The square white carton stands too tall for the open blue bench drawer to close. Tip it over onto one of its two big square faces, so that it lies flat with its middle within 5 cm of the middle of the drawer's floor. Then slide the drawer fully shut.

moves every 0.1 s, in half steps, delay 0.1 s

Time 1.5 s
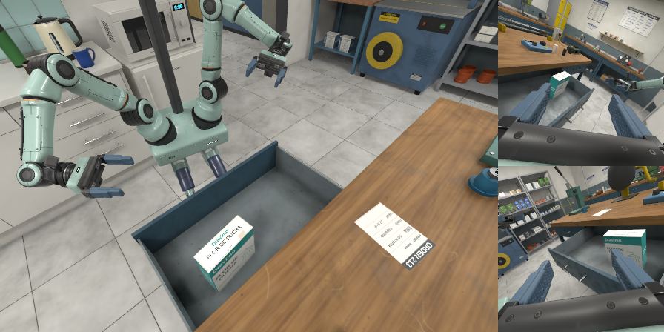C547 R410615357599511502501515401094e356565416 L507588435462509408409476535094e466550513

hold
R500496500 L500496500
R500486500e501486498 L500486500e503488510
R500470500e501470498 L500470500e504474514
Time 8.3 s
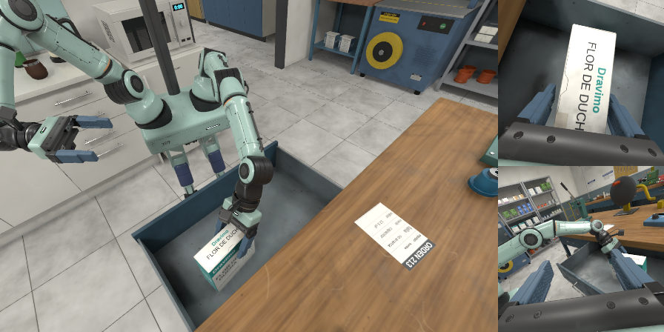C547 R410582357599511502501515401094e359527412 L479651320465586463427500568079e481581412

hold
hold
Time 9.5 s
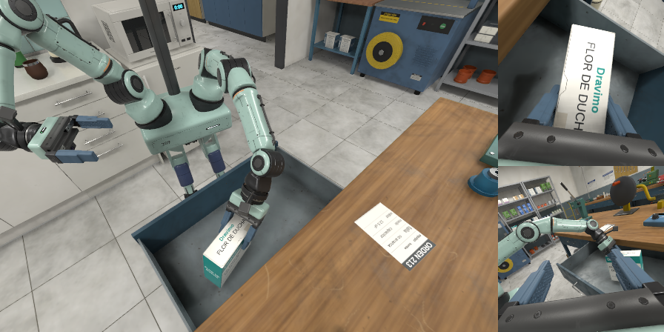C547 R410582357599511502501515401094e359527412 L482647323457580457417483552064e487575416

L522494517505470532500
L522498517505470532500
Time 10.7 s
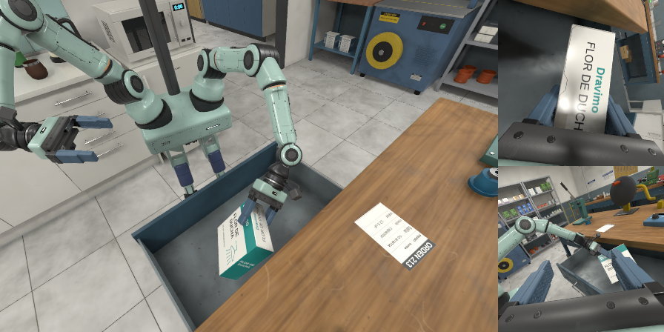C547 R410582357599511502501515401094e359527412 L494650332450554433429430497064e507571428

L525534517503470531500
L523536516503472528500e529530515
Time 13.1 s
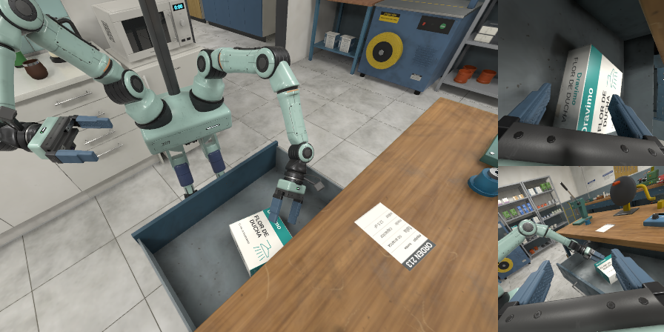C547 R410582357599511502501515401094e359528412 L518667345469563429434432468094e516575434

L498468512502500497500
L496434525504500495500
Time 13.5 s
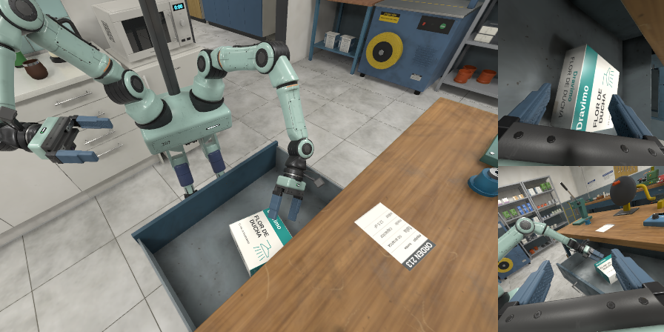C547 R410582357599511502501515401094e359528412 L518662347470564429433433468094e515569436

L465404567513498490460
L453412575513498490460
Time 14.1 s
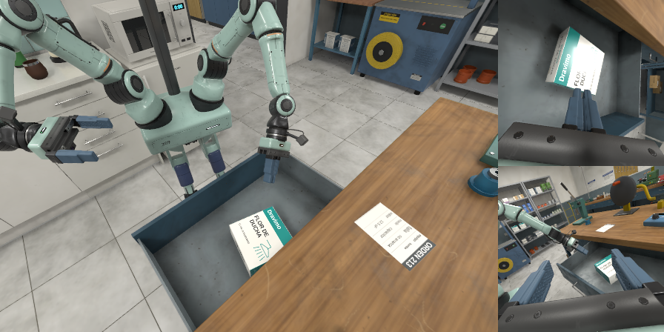C547 R410582357599511502501515401094e359528412 L507638367480574436428445458002e504538452

L422488594520492478500
L420506594523490475500
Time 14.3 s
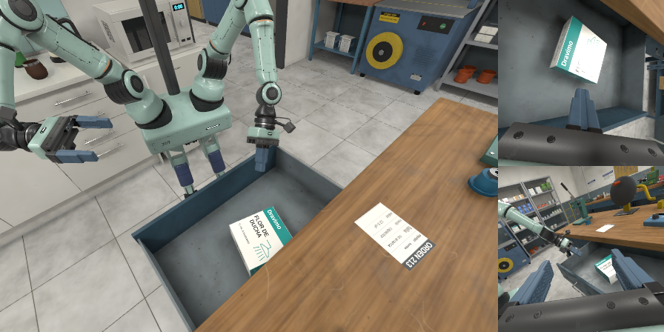C547 R410582357599511502501515401094e359528412 L500634375486578440426451454000e500532459

L422532591526488474500
L426554587530488472500
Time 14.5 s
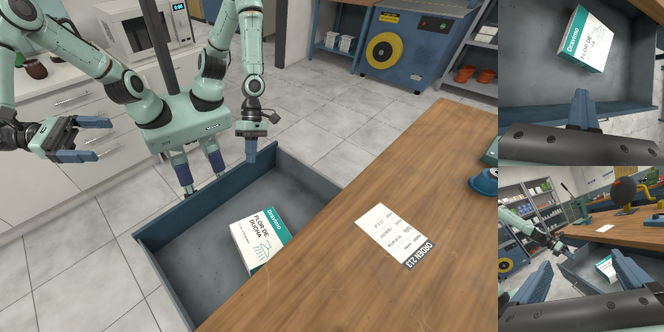C547 R410582357599511502501515401094e359528412 L493634384494583445424460448000e495527464

L441578573532490472500e461510436
L458592556532492472500
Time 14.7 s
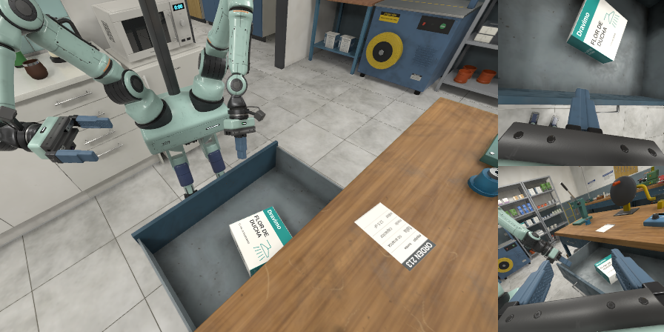C547 R410582357599511502501515401094e359528412 L486638392504588452423472442000e492526463

L483594535525492472500
L498582516518494474500
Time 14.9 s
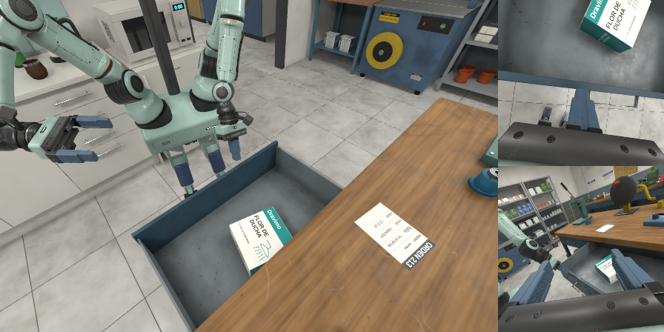C547 R410582357599511502501515401094e359528412 L482646398513592462423485438000e488528455

L505552504509496482500
L503524500
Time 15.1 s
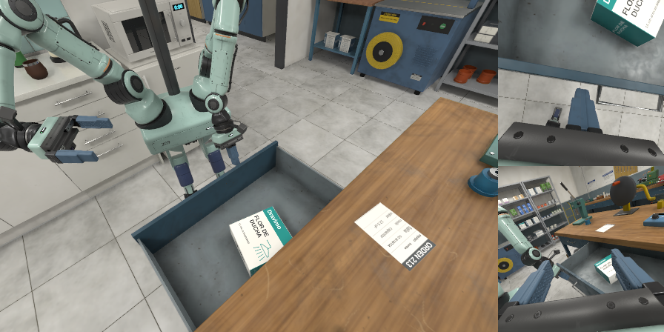C547 R410582357599511502500515401094e359528412 L481655400522592468424496435000e486533445

hold
hold
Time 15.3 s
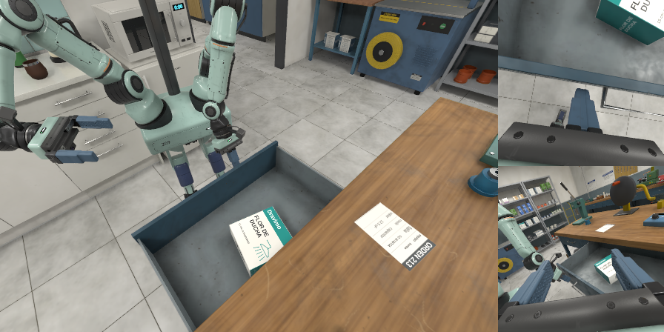C547 R410582357599511502500515401094e359528412 L482657400526592470424500435000e485535442

hold
L511500486498500499500
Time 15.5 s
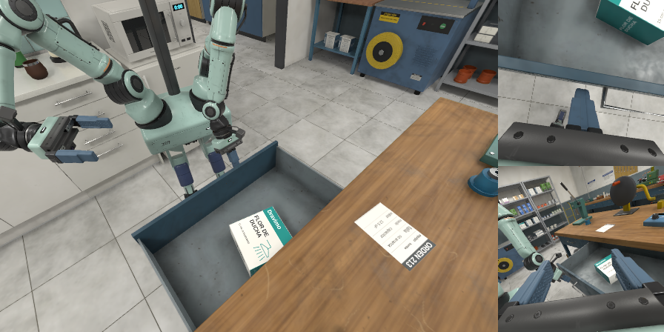C547 R410582357599511502500515401094e359528412 L481658400526592470424500435000e485535441

L524500470495502496500
L543502450489502491500
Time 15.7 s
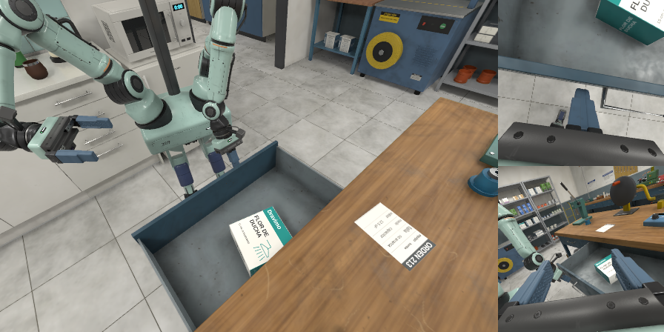C547 R410582357599511502501515401094e359528412 L482658400526592470424500435000e485535441

L559502432484502488500
L574502413481500485500
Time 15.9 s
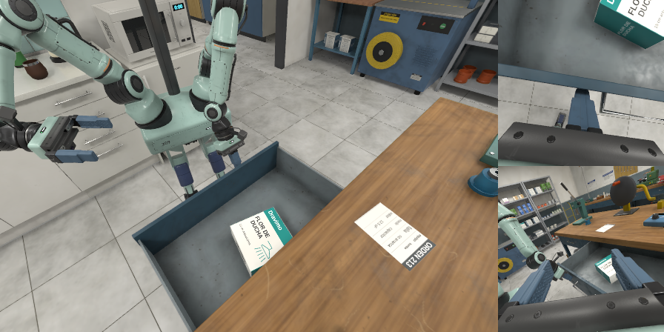C547 R409582357599511502501515401094e359528412 L485658396527591468423500436000e486536441

L578502409481500485500
L578502409481500485500
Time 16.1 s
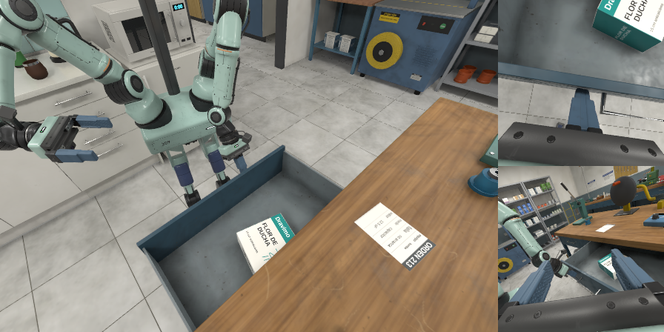C547 R409582357599511502500515401094e359528412 L491658389531587462423500436000e487539439

L577502410482502483500
L577502410482502483500
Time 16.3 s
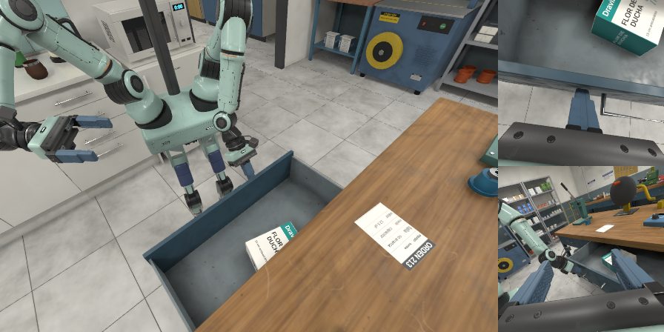C547 R410582357599511502500515401094e359528412 L498658381535583458423500436000e489542436

L577502410481502485500
L577500410481500485500
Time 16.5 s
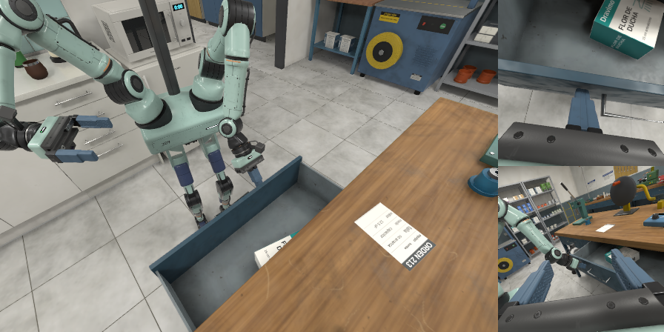C547 R409582357599511502500515401094e359528412 L505658373539579453423500436000e491546434

L575500412480500484500e514548470
L574500411480502484500
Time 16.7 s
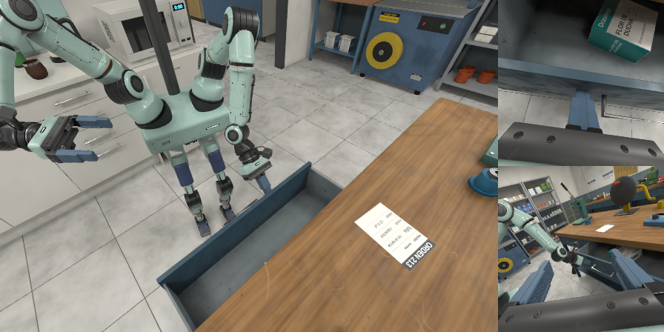C547 R410582357599511502500515401094e359528412 L512658365543574448423500437000e493550431

L574500411480502484500
L574500411481502485500
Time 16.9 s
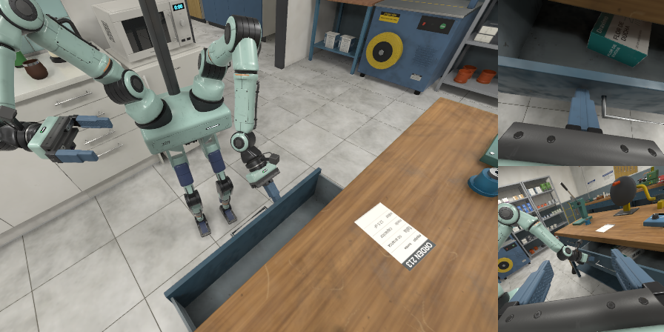C547 R410582357599511502500515401094e359528412 L519659357546568444423500437000e494554429

L573500412481502485500
L568500418483502486500
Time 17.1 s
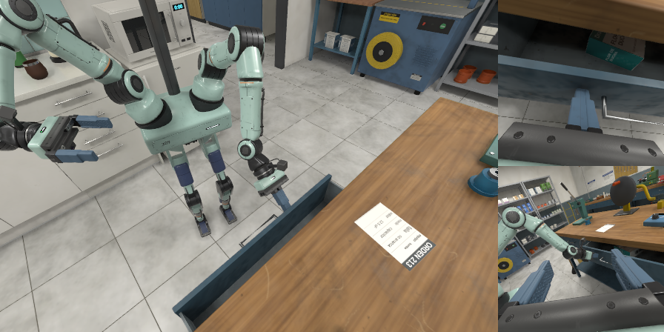C547 R410582357599511502500515401094e359528412 L526659349549563439422500437000e496560426

L561500426484500488500
L550498440486500489500e501552480
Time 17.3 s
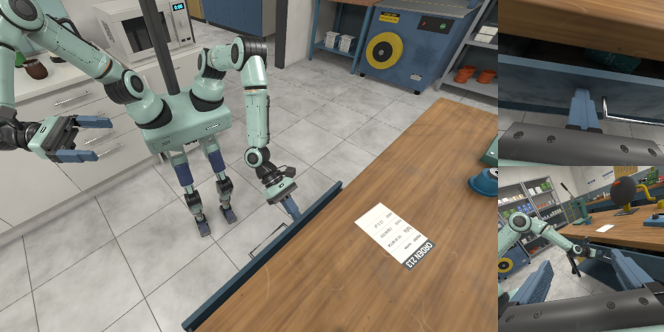C547 R410582357599511502500515401094e359528412 L532659341551557436422500438000e498566424

L539498452489500491500
L527498466
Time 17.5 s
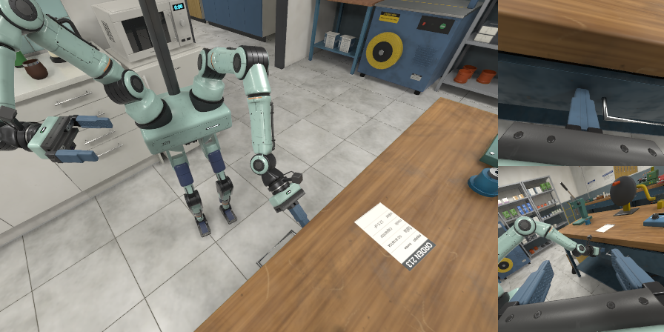C547 R410582357599511502500515401094e359528412 L537659335553552433422500437000e499571422

L520498475495502496500
L514498483
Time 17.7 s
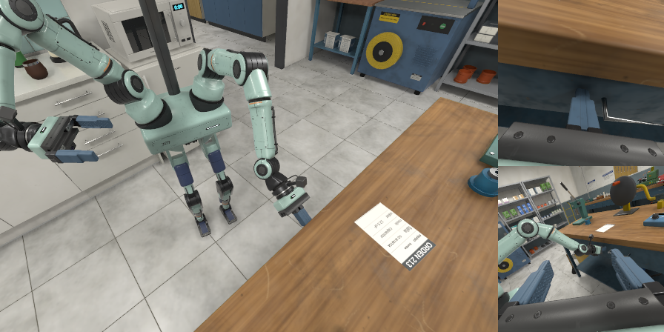C547 R410582357599511502500515401094e359528412 L540659332554550432422500437000e498575421

L508498486498500499500
L506498489
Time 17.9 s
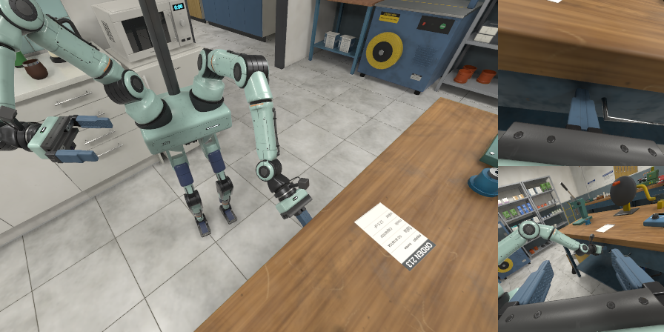C547 R410582357599511502500515401094e359528412 L541659330554549431422500438000e499576421

L506498489
L506498489
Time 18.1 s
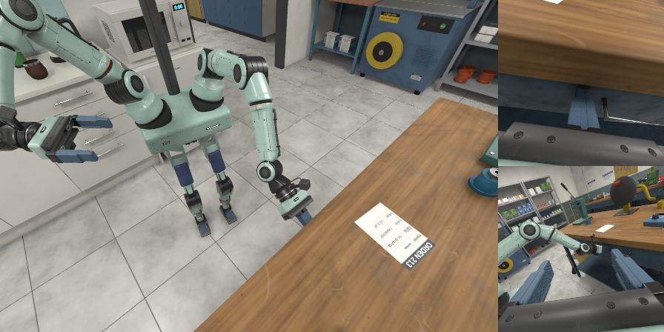C547 R410582357599511502501515401094e359528412 L542659330555549432422500437000e498577420

L505498491
L503498492
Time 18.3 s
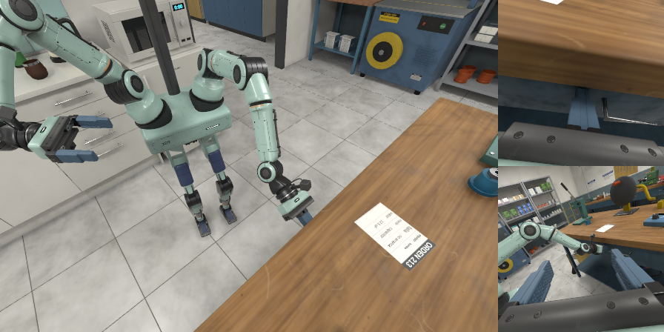C547 R410582357599511502501515401094e359528412 L542659329555549432422500437000e498577420

hold
hold
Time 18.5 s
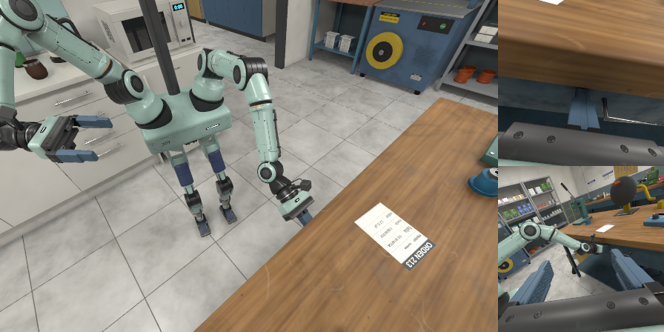C547 R410582357599511502501515401094e359528412 L542659329555549432422500437000e498577420

L487492513
L469484536
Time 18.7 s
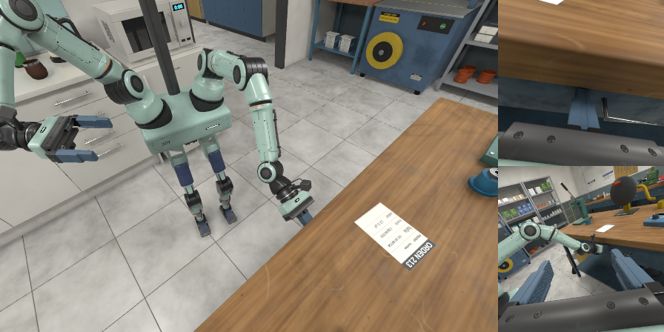C547 R410582357599511502501515401094e359528412 L542659329555549432422500437000e498577420

L445478566
L434474583500500500540
